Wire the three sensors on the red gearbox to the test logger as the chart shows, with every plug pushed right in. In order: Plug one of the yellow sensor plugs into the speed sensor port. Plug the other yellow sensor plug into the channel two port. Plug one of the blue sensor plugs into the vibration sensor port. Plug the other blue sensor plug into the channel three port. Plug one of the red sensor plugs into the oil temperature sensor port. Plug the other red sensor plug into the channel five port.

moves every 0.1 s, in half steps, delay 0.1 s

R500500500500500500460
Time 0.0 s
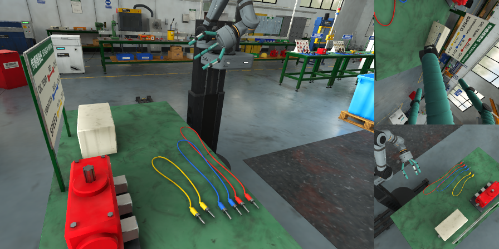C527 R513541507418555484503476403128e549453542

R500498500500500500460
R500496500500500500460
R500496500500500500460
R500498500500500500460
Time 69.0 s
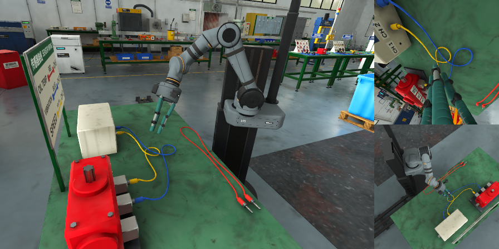C527 R478608438474583450537556574026e544512473

R602502423500456497500
R602502423499456498500
R601502424499458498500
R599502425500458497500
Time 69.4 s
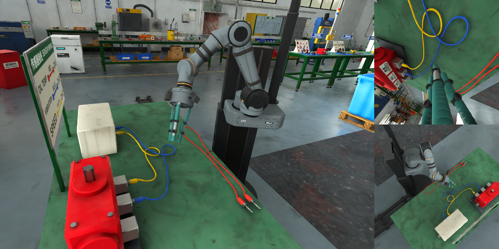C527 R500608421491583444512556582026e552511468

R602502426500456497500
R599502425499458498500
R599502425499458498500
R598502427499458498500
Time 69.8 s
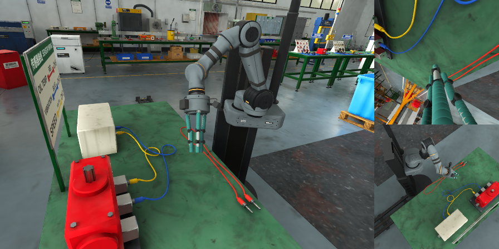C527 R522609405510583445485556581026e558511461

R595504426499460498500
R595510426499460498500
R587520430497466500500
R568530438497480500500
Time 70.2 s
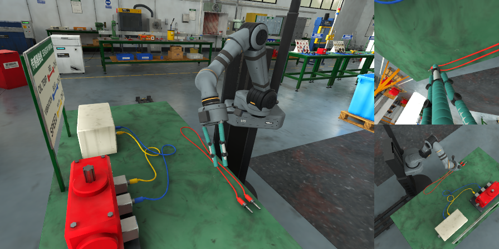C527 R543611389526583450463556574026e561513452

R548534451499492498500
R526532469
R509522482498500501500
R501510494
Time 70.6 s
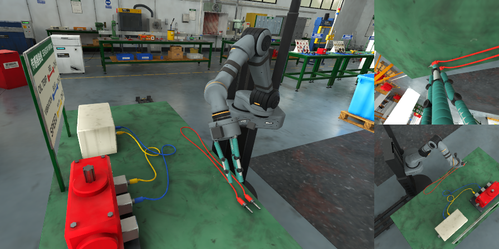C527 R551618381528582451460557572026e562516446

hold
hold
hold
hold
hold
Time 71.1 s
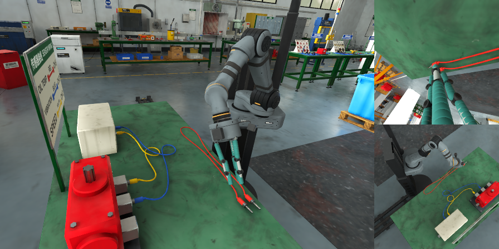C527 R550618381528582450460557572026e562516446

R499500498
hold
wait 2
R502508496
R507518489
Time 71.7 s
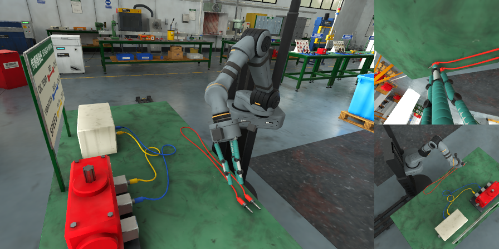C527 R550619381528582450460557572026e562517445

R512530480
R516540475
R513542474
R511536478
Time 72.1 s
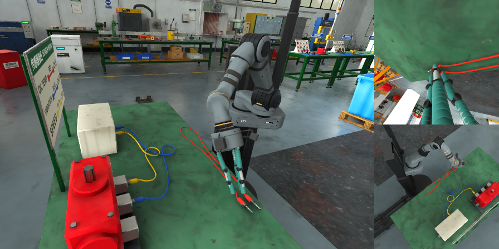C527 R553627376528582451460557572026e560522440

R509526485
R505514491
R502506496
hold
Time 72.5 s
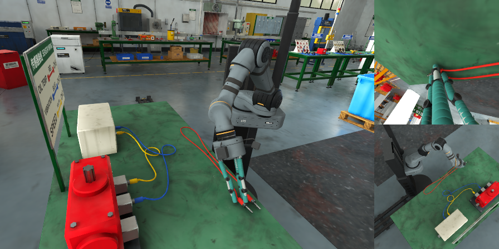C527 R555630373528582451460557572026e560524437

hold
hold
hold
hold
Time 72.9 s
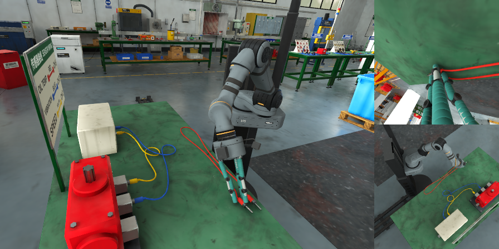C527 R555630373528582450460557572026e560524437

hold
hold
hold
hold
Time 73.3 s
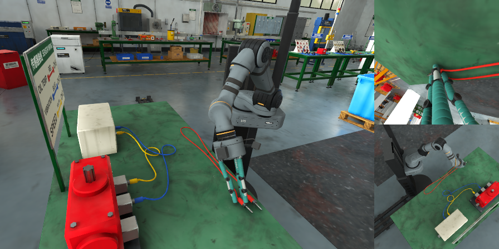C527 R555630373528582450460557572026e560524437

R500502500500500500474
R500504500
R499504498
hold
